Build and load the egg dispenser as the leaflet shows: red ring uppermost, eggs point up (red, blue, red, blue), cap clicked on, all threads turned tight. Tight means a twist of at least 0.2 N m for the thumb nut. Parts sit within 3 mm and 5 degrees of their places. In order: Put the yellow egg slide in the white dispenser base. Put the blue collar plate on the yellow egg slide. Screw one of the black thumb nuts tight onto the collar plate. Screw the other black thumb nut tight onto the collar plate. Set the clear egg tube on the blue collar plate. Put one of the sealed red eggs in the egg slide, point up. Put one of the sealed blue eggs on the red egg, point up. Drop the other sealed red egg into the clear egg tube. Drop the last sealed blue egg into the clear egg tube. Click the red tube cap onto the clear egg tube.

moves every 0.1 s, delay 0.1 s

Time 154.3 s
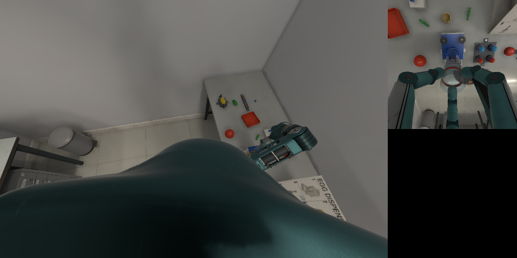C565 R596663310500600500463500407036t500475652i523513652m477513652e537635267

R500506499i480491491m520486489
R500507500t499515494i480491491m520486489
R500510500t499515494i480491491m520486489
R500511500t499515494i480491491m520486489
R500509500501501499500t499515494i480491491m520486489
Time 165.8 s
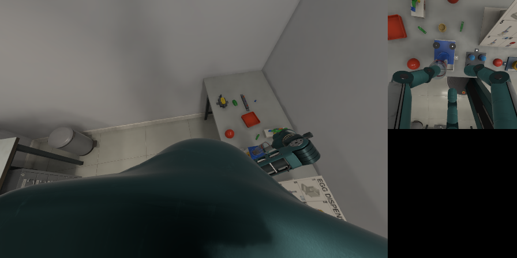C565 R598660295517598504475508404050t500467652i529517652m471517653e528640258

R497554467504492489500
R494559474503492491500
R494561476503492491500
R495560476503493492500
R495558475503494493500
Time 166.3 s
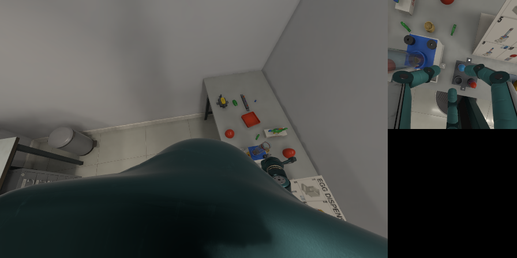C565 R597689279533593515491519402050t500467652i529517652m471517653e510643251

R496555476502495494500
R497550480502496494500
R499537487501497496500
R501523494
R502511498500499499500
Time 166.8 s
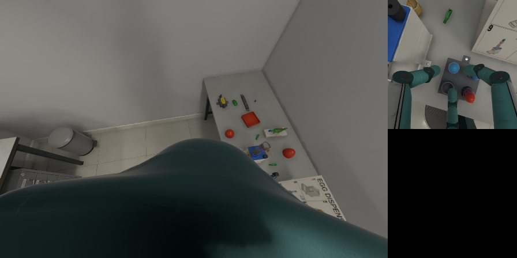C565 R596713270540589521500523403050t500467652i529517652m471517653e512643249

hold
R500500500
hold
R500501501
R501505501
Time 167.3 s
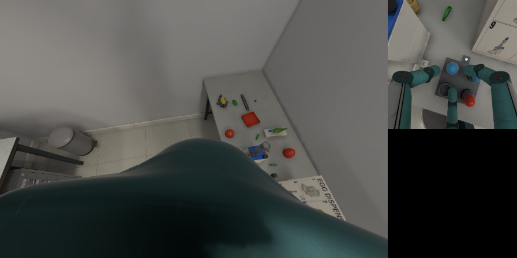C565 R596715270540589522501523403050t500467652i529517652m471517653e512643249

R502511501499501500500
R504517502
R504521503
R504521502
R504518502t500502500i498499500m503498500
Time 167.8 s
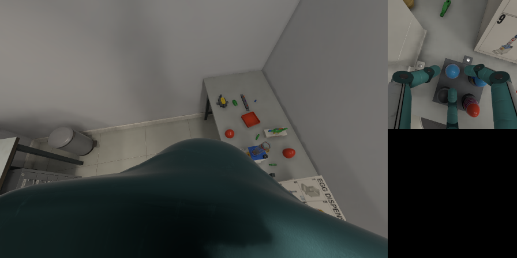C565 R598724271540589520500522403050t500467652i529517652m471517653e518642249

R503513502t500508500i493496500m508496500
R502509501t500512500i490494500m511494500
Rt500512500i490494500m510494500
R500501500t500502499i498499499m503498498
Rt500504498i494497497m506497497
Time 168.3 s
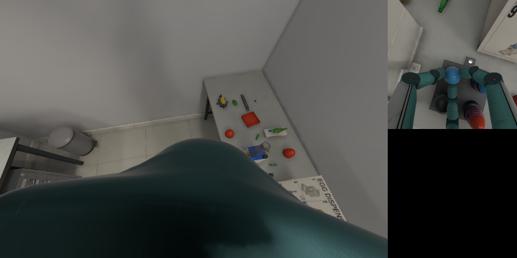C565 R599728271541589521500522403029t500477653i521512653m482511652e523641248

Rt500508496i489493494m510494494
Rt500510496i487493494m511494495
Rt500510496i487492495
R500499500t500507498i491495497m504497499
R500497500
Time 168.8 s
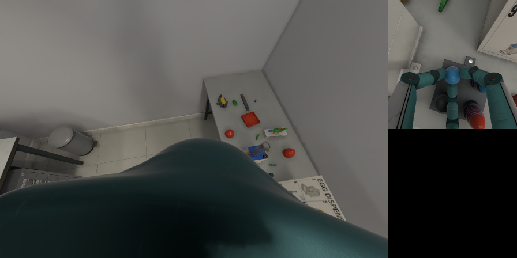C565 R599728271540589520500522403026t500478652i520512652m485509650e523641248

R500493500m505497498
R500487500
R500479501500500501500
R501465507500501502500
R502453514500502504500
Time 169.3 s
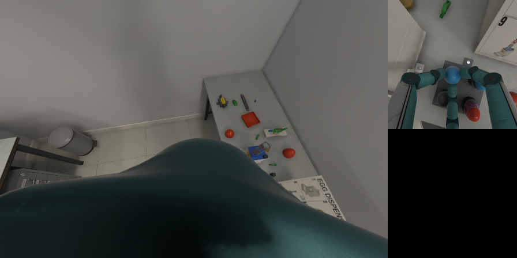C565 R599719272539590520499522403026t500478652i520512652m484509651e517643249

R503447521501503505500
R504447525501504506500t500508496i489493495m507496496
R503448525500504506500t500509496i488492494m508495496
R502446523499505505500i490493495m507496497
R501445519498506505500i488492494m508495496
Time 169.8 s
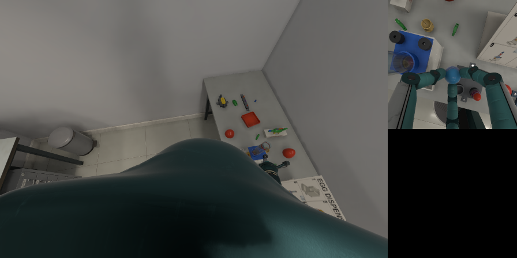C565 R600691284532593517490521403025t500478652i520512652m485509651e514643252

R500444516498506505500t500508497i490493495m506496497
R499443516497507506500t500509496i488492494m508495496
R498445518497508507500t500510496i488491494
R497448525497509509500i488491494
R495454532497510512500i488491494
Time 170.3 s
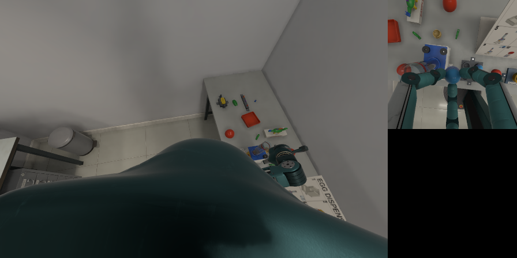C565 R599662293523597508475514404025t500478652i520512652m485509651e526640257

R494465538498510513500t500506498i492493496m504497498
R494477538499509512500i492493496
R494491528499506509500i492493496
R496501516499503505500t500507497i492493496
R498504506500501502500i492493496
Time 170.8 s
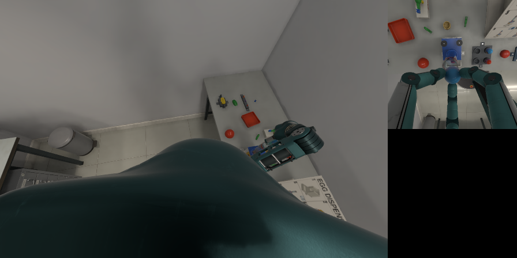C565 R596652308506600503461505408025t500478652i520512652m485509651e537635267

Ri492493496
Ri492493496
Ri492493496
R500501500i492493496
R500504501i492493496
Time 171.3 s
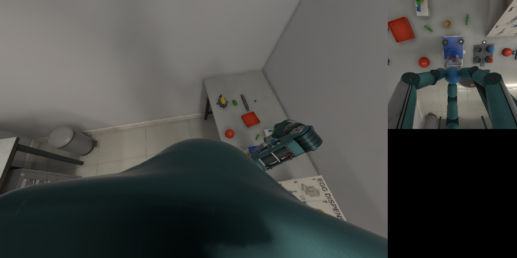C565 R596653309506600503461505408025t500478652i520512652m485509651e537635268

R500508500i492493496
R500513500500500499500i492493496
R501515500i492492496
R500516500i492492496
R500514500i492492496
